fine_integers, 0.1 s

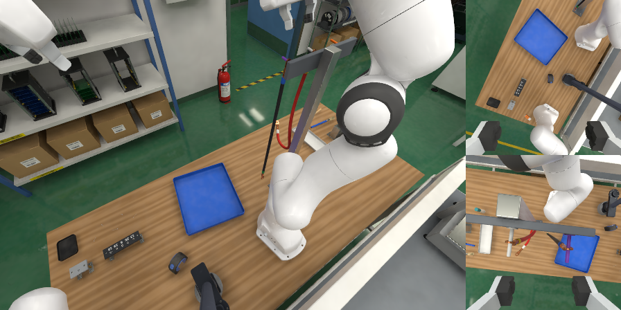R 262 -458 1489, -42 -3 -91, -12 99 2, 54. L 336 39 1505, 0 -31 -95, -88 -46 15, 80. Camera -97 -41 1666, 51 -33 -79, -55 -84 0
26199,-45751,148907,1637,-26972,32,5379,33638,3903,150464,24628,-14598,2234,8000

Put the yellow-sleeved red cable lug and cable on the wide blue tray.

27623,-46736,146732,384,-25732,-54,5079,33638,3901,150460,24624,-14599,2229,8000
